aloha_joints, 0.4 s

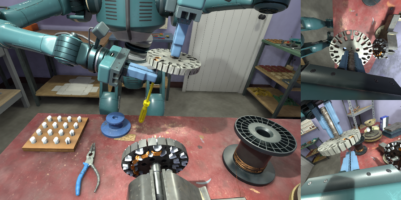R joints 73 33 -87 102 -50 20 -49, 450 91 256, 8 97 -24, 98 -11 -14, 3. L joints 98 42 -79 104 -76 98 -29, 435 145 320, -1 -13 -99, 100 -7 0, 17. Torso joints 391. Base. Camera 844 77 432, -85 3 -53, 0 100 4
[1.718, 0.732, -1.371, 1.808, -1.321, 1.719, -0.514, 0.15, 1.278, 0.584, -1.521, 1.787, -0.867, 0.342, -0.862, 0.03, 0.391, 0.000, 0.000, 0.000]

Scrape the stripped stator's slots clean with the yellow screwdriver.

[1.712, 0.729, -1.349, 1.808, -1.318, 1.731, -0.674, 0.00, 1.344, 0.602, -1.570, 1.827, -0.979, 0.323, -0.909, 0.00, 0.392, 0.000, 0.000, 0.000]
